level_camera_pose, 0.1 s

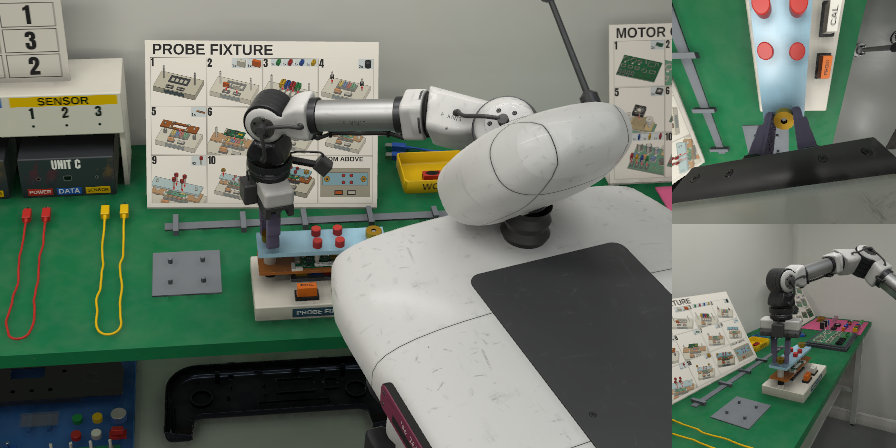R -73 1094 1443, 0 100 0, 32 0 -95, 25. Camera 1205, 2 60 80, 100 -3 0
R482774611500600500532500405025

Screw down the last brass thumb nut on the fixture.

R482773611500600500529500404022
